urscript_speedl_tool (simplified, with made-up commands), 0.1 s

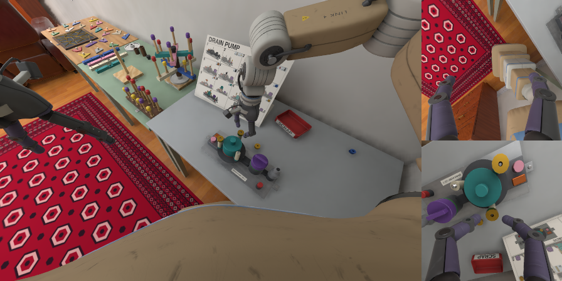R 110 435 324, 0 100 0, -41 0 91, 36, tips 0 -27 146, 0 26 146. L -306 256 157, 0 100 0, 99 0 15, 126, tips 0 75 146, 0 -74 147. Base. Camera 566, -2 84 53, 100 2 0

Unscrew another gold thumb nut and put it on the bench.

right: speedl(in_tool([-0.004, -0.009, 0.045, 0.00, 0.00, 0.00]), a=5)
right: rq_move(181)
right: set_thumb([0.000, 0.000, 0.000])
right: set_index([0.000, 0.000, 0.000])
left: speedl(in_tool([0.000, 0.000, 0.000, 0.00, 0.00, 0.00]), a=5)
left: rq_move(0)
left: set_thumb([0.000, 0.000, 0.000])
left: set_index([0.000, 0.000, 0.000])
set_base([0.000, 0.000, 0.00])
